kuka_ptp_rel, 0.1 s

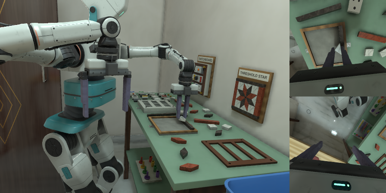R joints 123 83 -103 133 -73 102 -90, 300 -330 181, 0 0 -100, 63 78 0, 128. L joints 96 23 -104 84 97 -79 0, 508 98 55, 0 0 -100, 86 51 0, 26. Torso joints 341. Base. Camera 594 -890 392, -27 93 -25, 95 30 6

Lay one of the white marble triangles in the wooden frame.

L: PTP_REL {A1 0.00, A2 -0.60, A3 -0.87, A4 1.15, A5 -1.98, A6 0.56, A7 2.12}
L: GRIP(0.3)
